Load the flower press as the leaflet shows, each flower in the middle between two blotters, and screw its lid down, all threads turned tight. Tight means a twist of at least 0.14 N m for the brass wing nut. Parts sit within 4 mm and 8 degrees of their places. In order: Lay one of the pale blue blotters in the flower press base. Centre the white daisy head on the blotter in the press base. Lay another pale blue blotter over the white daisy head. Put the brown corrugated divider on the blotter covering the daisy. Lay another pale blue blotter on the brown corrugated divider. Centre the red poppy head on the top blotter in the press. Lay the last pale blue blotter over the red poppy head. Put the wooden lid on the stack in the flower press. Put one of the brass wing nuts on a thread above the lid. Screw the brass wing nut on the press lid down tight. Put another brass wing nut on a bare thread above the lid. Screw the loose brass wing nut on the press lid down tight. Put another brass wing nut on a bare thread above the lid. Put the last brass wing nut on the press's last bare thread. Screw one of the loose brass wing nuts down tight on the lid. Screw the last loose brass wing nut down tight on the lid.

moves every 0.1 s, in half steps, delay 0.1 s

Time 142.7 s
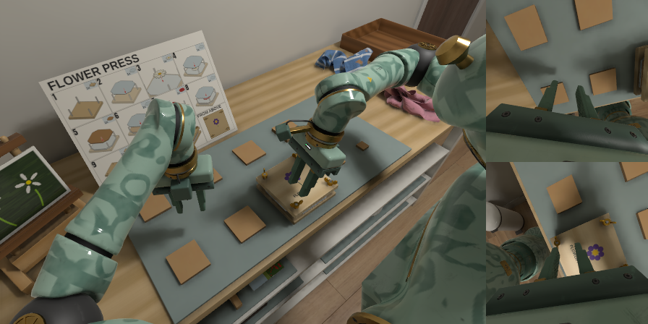C546 R524628351472594483455503589031e595585405 L469626338500600500599500511036e446587271

R506498527483490535500e592556508 L550504534
R508496528481490534500 L570504551500502500500
R506496527481490534500 L584504560
R507498525481488534500 L587506563500502500500
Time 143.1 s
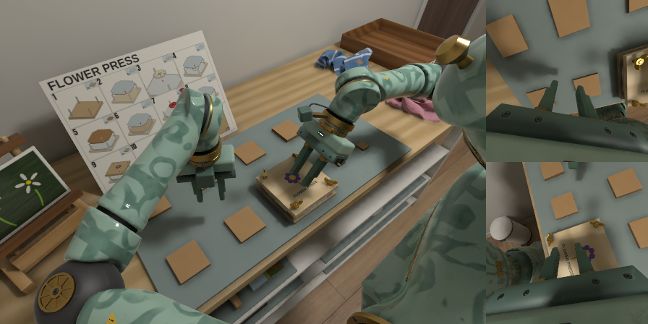C546 R526628357451581467448503585031e614597406 L480627347500600500600500510036e449587281

R504500520484490533500 L587506563
R505506518484492531500 L588504561502502501500
R505522516487494521500 L579504556502504501500e553510571
R505536516492496512500 L567504548
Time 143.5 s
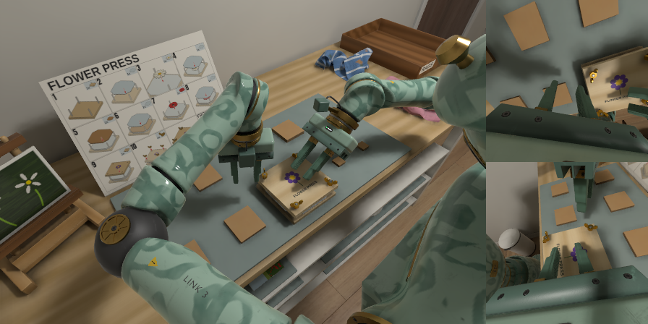C546 R527629362437563455441500581031e630606403 L499628360499600500600501508036e459588299

R503538509 L548504534
R501532503 L530500520
R501518498 L514498509
hold
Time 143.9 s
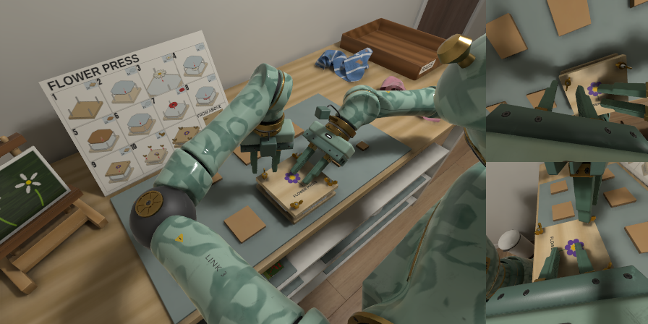C546 R527635364435560452440500580031e634610401 L508629367499600500600501508036e467589309

hold
hold
hold
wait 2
L492508500
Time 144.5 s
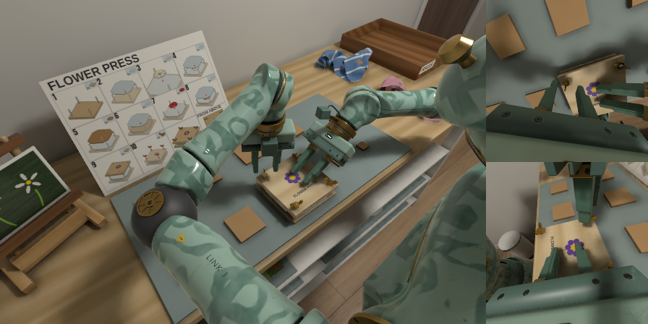C546 R527635364435559452441500580031e634610401 L508629367499600500600501508036e468589309

L485516500
L489520501
L497518497
L501510484
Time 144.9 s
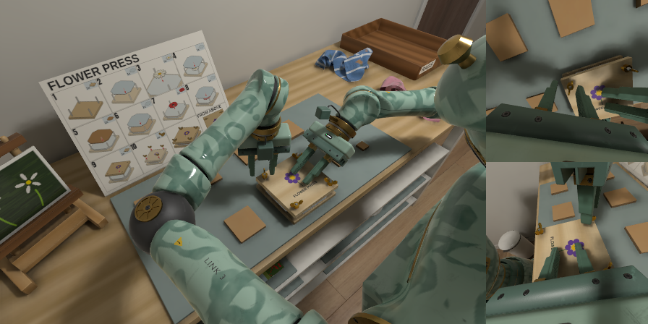C546 R527635364435559452441500580031e634610401 L506632367499600500600501507036e467591308

L497502470
L484500470
L471500478
L464500493
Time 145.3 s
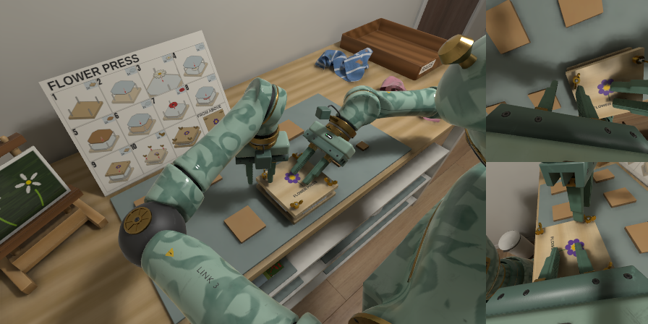C546 R527635364435559452441500580031e634610401 L504633361499600500600501507036e464592304

L462498507
L472498523
L487500536500500500500
L495500542
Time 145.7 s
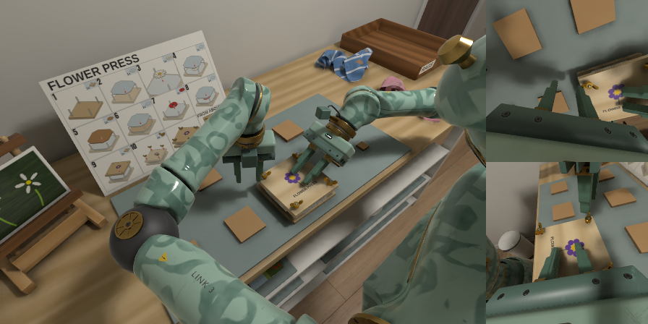C546 R527635364435559452441500580031e634610401 L498633364500600500600500507036e462591302

L500500542
L515500532
L530500520
L538498506
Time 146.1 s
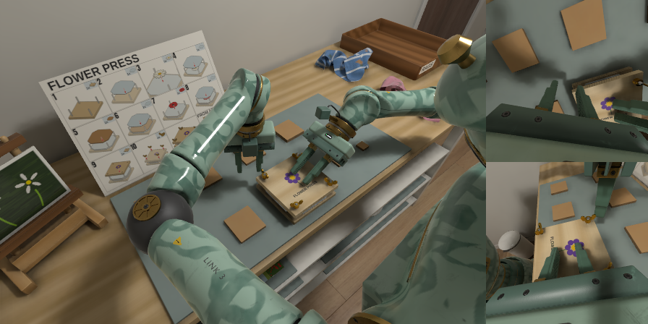C546 R527635364435559452441500580031e634610401 L499633371500600500600500507035e467590308

L538498493
L528500477e497514497
L515500465
L505500458
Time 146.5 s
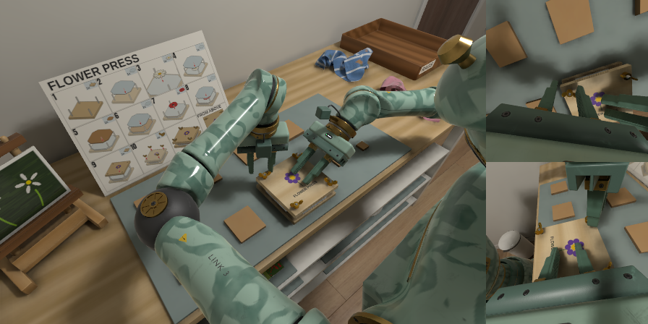C546 R527635364435559452441500580031e634610401 L506633369499600500600501507036e468591309

L500500458
L485500468
L470500480
L462500494
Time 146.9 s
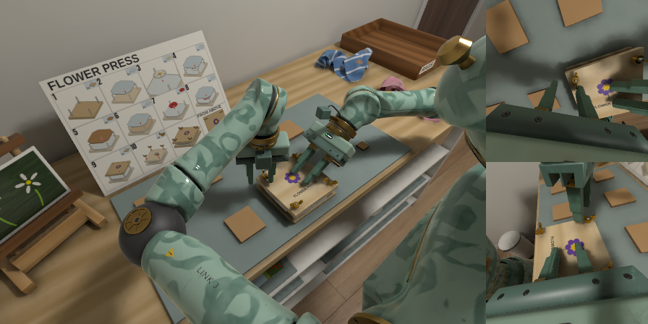C546 R527635364435559452441500580031e634610401 L504633361500600501600500507036e464592304

L462500507
L472500523
L485500535
L495500542
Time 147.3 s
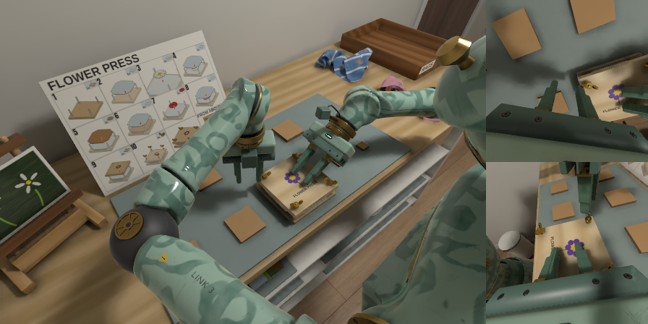C546 R527635364435559452441500580031e634610401 L498633364500600500600500507036e462591302

L502500542
L515500532
L530498520
L538498506
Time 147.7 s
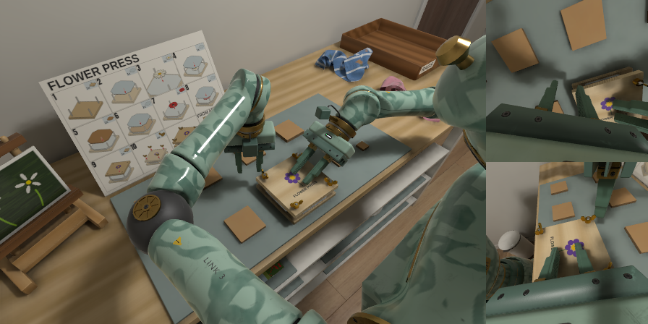C546 R527635364435559452441500580031e634610401 L499633371500600500600500507035e466590308

L538498493
L526500477
L514500469e488514486
L505500476
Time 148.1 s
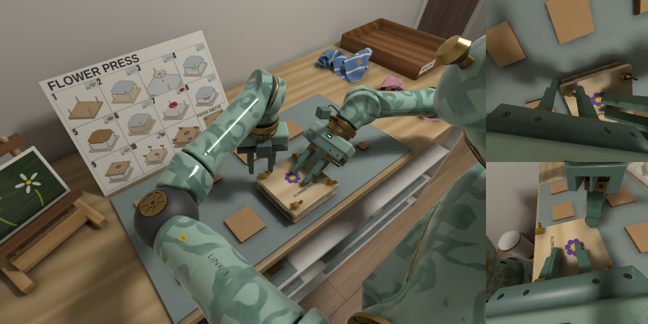C546 R527635364435559452441500580031e634610401 L506633369499600500600501507036e468590309

L502500488
hold
hold
L499500483
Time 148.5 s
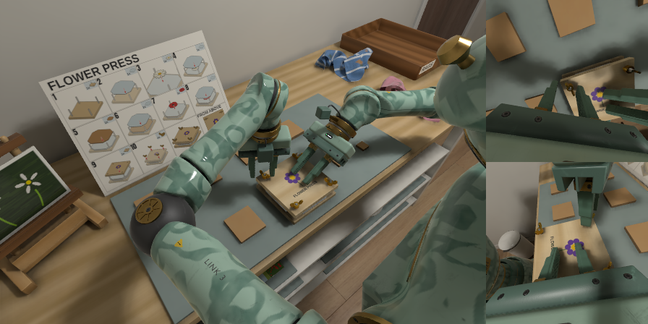C546 R527635364435559452441500580031e635610401 L506633367500600500600500507036e467592308

L497500468
L485500468
L470500480
L464500495
